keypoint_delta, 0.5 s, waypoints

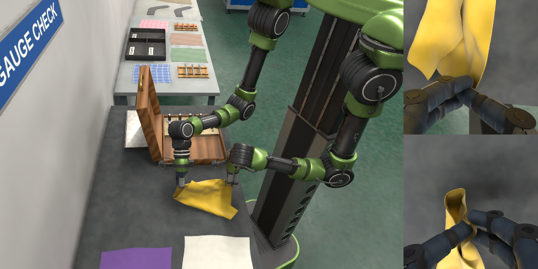R -18 905 719, 0 100 0, -12 0 99, 0, tips 0 -6 143, 12 5 145, -12 7 145. L 179 903 746, 0 100 1, -12 -1 99, 0, tips 0 -5 141, 12 -6 145, -12 -14 144. Base. Camera 1015, 5 66 75, 100 -7 0

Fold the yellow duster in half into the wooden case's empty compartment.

R500493500500501500500501500t500515492i500488494m500488494 L500494500501501499501501499t500487492i500515493m500508497 B500500500
